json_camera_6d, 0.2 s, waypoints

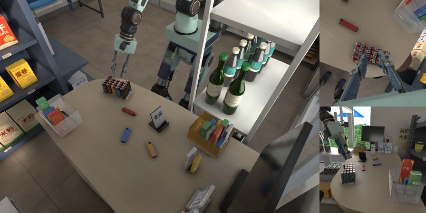R -209 -169 1066, -31 80 51, -92 -11 -38, 34. Base. Camera 866, 0 -63 -77
{"arm": {"position": [-0.209, -0.169, 1.066], "rotation": [0.252, 0.590, -0.767, -0.917, -0.107, -0.384], "gripper": 0.034}, "base": [0.000, 0.000, 0.000]}

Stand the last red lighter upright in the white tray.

{"arm": {"position": [-0.180, -0.127, 1.033], "rotation": [0.421, 0.693, -0.585, -0.842, 0.058, -0.537], "gripper": 0.034}, "base": [0.000, 0.000, 0.000]}
